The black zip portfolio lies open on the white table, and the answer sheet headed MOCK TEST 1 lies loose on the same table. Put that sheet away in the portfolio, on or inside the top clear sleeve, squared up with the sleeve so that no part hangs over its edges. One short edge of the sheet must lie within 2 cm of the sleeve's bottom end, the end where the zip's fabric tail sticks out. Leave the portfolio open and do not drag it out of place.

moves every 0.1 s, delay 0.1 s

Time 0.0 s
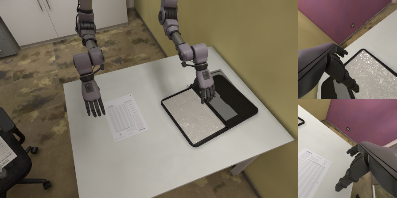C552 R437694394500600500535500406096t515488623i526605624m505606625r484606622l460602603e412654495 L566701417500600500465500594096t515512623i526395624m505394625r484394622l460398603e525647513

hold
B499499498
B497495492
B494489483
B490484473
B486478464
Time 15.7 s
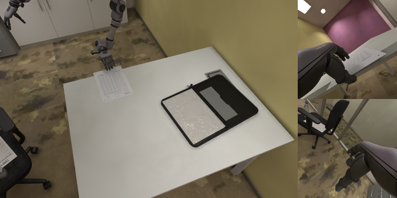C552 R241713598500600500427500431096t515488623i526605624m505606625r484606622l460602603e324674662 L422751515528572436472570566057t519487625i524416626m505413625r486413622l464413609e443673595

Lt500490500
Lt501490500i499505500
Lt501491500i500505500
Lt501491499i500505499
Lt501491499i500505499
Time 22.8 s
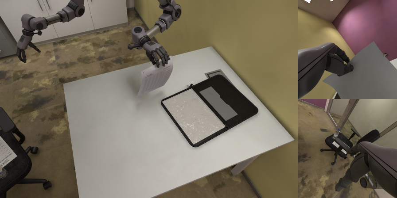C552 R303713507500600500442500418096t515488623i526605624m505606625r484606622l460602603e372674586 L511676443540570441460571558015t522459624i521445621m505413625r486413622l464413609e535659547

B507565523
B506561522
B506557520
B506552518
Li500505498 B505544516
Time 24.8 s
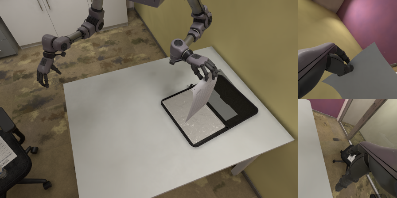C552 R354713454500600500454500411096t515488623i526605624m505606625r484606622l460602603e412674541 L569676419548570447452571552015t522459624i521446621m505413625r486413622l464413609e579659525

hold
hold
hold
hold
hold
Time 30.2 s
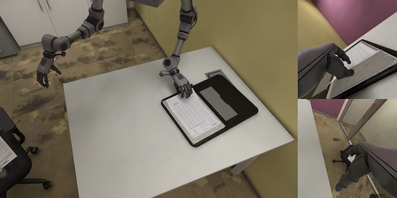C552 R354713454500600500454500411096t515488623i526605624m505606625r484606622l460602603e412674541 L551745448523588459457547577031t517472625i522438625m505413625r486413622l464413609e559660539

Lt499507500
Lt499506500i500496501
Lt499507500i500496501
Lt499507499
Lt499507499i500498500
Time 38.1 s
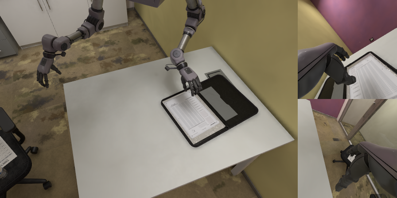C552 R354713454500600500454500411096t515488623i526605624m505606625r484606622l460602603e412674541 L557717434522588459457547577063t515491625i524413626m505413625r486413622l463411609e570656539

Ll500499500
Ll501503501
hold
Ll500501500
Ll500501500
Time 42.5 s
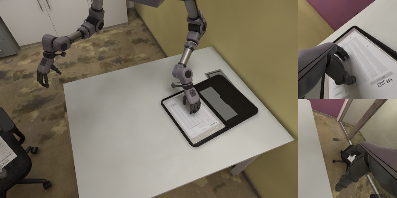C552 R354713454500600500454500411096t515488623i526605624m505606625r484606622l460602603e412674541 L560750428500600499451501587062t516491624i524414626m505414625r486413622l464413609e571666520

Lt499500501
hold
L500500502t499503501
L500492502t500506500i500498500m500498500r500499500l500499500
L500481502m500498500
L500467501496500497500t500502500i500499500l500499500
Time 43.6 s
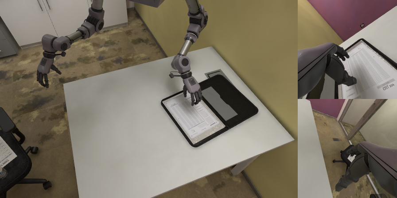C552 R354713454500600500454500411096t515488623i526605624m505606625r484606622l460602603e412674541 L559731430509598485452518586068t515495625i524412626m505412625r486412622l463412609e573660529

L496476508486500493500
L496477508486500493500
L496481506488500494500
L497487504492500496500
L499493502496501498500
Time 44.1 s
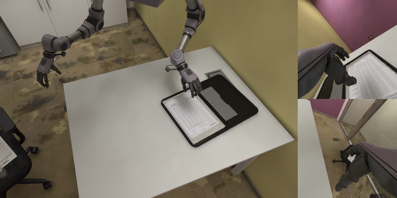C552 R354713454500600500454500411096t515488623i526605624m505606625r484606622l460602603e412674541 L557718433522589461456545578068t515495625i524412626m505412625r486412622l463412609e570657538

hold
L500500500
hold
hold
hold
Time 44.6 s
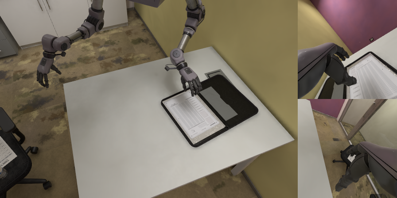C552 R354713454500600500454500411096t515488623i526605624m505606625r484606622l460602603e412674541 L557717433523588459457547577068t515495625i524412626m505412625r486412622l463412609e570656539

hold
hold
hold
hold
hold
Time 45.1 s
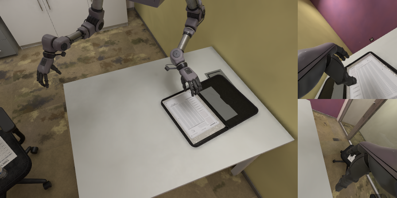C552 R354713454500600500454500411096t515488623i526605624m505606625r484606622l460602603e412674541 L557717433523588459457547577068t515495625i524412626m505412625r486412622l463412609e570656539

done
